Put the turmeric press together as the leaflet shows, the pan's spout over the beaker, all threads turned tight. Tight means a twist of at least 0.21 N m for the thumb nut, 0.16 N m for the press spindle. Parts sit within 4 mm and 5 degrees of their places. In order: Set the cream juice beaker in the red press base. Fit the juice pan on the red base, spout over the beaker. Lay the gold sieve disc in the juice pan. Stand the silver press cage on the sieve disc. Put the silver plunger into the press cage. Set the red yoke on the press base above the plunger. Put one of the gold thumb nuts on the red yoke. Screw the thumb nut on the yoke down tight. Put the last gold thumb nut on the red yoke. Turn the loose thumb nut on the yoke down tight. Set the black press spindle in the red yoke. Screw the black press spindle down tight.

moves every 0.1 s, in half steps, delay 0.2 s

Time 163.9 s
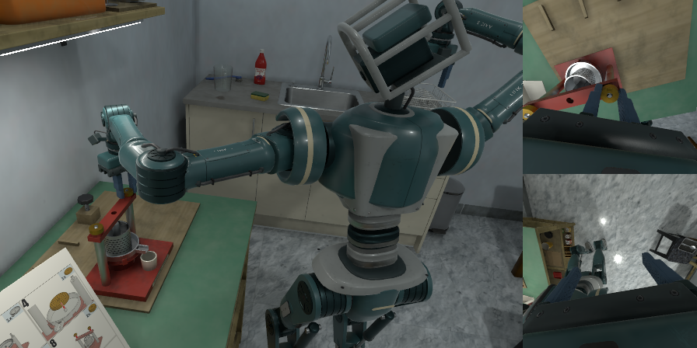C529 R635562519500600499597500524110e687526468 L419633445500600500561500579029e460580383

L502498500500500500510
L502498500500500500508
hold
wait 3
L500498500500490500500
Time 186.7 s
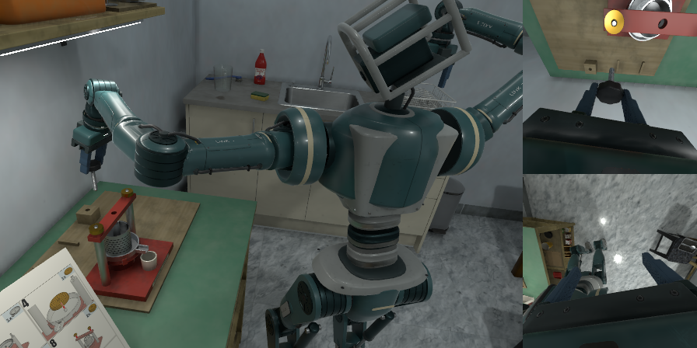C529 R636562519501600499597500524110e687526468 L399614445471595507477500403042e460572385

L565488427500432498500e545484457
L555504439500444498500e541488463
L537514459500462498500e528498476
L520516478500478498500e516500486
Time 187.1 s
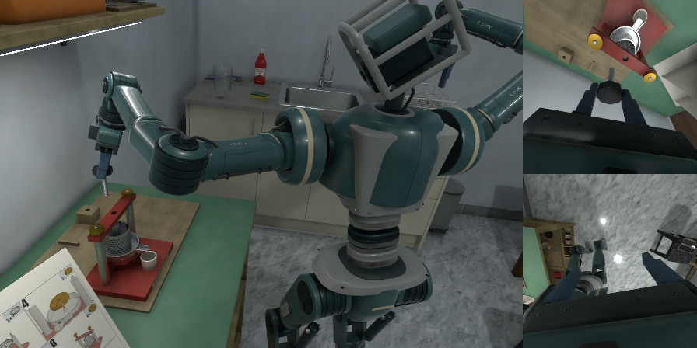C529 R636562519500600499597500524110e687526468 L413609430471595493527501404042e470569374

L508510492
L502504496
hold
L500500500
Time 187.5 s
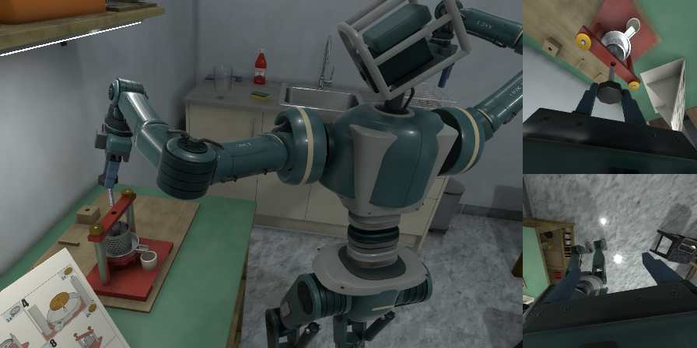C529 R635562519500600499597500524110e687526468 L417611425473596489540501408042e474568371

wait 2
L500504500
L502510500
L502518500
L502522500
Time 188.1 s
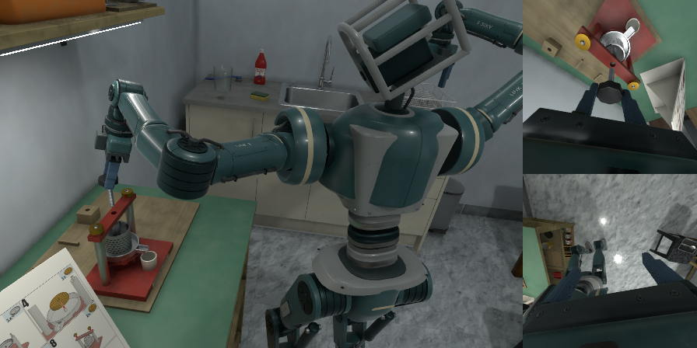C529 R636562519500600499597500524110e687526468 L417612425473596489540500408042e474568371

L502524500
L502522500
L500516500
L500508500
